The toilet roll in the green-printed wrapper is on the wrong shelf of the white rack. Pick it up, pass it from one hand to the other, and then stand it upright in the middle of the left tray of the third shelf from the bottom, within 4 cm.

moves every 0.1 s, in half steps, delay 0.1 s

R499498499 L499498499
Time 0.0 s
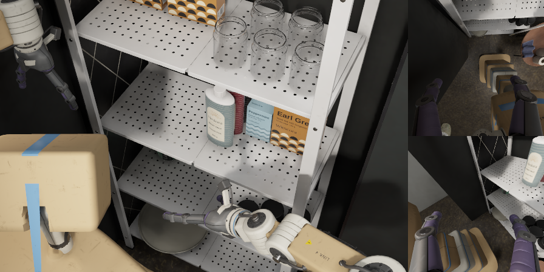C550 R488760412441555559581532550126t500426646i500574647e561696331 L403716462500600500588500453126t500575646i500426647e367656420

R499492501501500499500 L506498500
R501482507504498499500 L516500501501504499500e510500501
R509468517507494496500e503504494 L537502502501508496500e517502506
R513452527513492493500e504512493 L561502507503510491500
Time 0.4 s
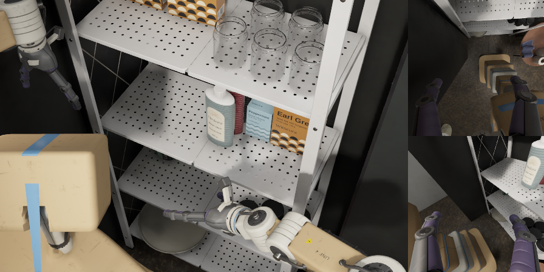C550 R488758413441555559580530552126t500426646i500574647e561695331 L406717463500600500587500451126t500575646i500426647e369656420

R519436538515492490500e504512496 L582504511504514490500
R520424545518490490500e500500503 L592506512506518489500
R522420546520488489500 L596506510506520489500
R520420548520490489500 L596506508507520487500
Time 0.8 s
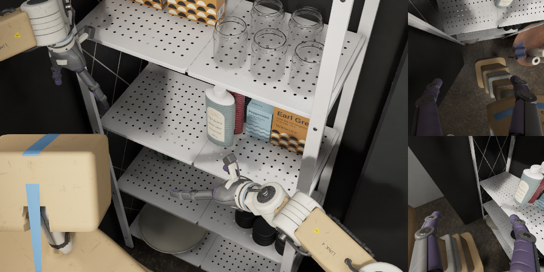C550 R493744422440552561578518560126t500426646i500574647e562697330 L425718465507600502581496441126t500575646i500426647e376658423

R519424544520490489500 L598508506507522484500
R517432539518492490500 L598510506508524483500
R512446531515494493500 L598512501510526484500
R506464520510496496500 L593514496511526483500
